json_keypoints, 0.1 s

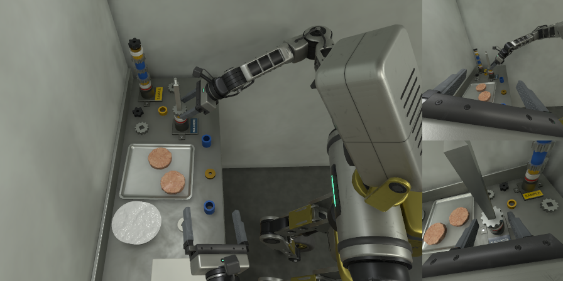R 512 -352 111, 76 9 -64, 12 -99 0, 64. L 370 68 264, 25 -97 -7, -89 -20 -41, 110. Base. Camera 344 304 930, 6 -54 -84, -99 -11 0
{"right": {"points": [420.7, -363.1, 188.0, 507.3, -310.1, 111.5, 517.6, -393.3, 111.5]}, "left": {"points": [340.6, 184.0, 272.8, 312.6, 55.2, 237.4, 428.1, 80.8, 291.3]}, "base": [0.0, 0.0, 0.000]}

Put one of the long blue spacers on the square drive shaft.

{"right": {"points": [395.7, -365.3, 196.9, 479.2, -308.7, 119.6, 493.2, -391.4, 119.6]}, "left": {"points": [340.3, 183.9, 273.0, 312.3, 55.1, 237.6, 427.8, 80.8, 291.6]}, "base": [-0.2, 0.0, 0.000]}
